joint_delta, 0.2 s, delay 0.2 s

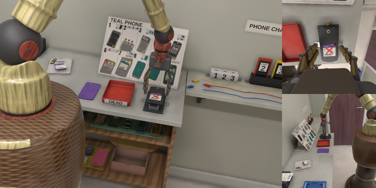R joints 33 37 32 77 0 33 -35, 558 -347 68, 1 -1 -100, 3 -100 1, 84. Torso joints 373. Base. Camera -696 -459 831, 84 12 -53, 20 -98 9

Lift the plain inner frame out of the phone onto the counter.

R500512502493500494499483 B500500500
